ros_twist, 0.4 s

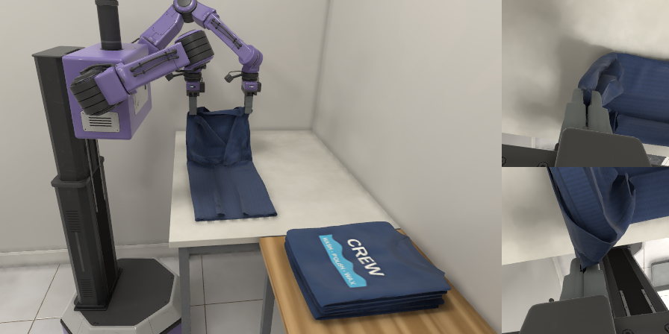R 285 174 214, 0 0 -100, 12 -99 0, 5. L 504 215 214, 0 0 -100, 12 -99 0, 7. Base. Camera 417 -1195 638, 7 90 -44, 100 -5 6

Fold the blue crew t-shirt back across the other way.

right_twist: {linear: {x: 0.022, y: -0.036, z: -0.001}, angular: {x: -0.01, y: -0.02, z: -0.14}}
right_gripper: {position: 0.002}
left_twist: {linear: {x: 0.023, y: -0.061, z: 0.000}, angular: {x: 0.00, y: 0.00, z: -0.12}}
left_gripper: {position: 0.005}
cmd_vel: {linear: {x: 0.000, y: 0.000}, angular: {z: 0.139}}
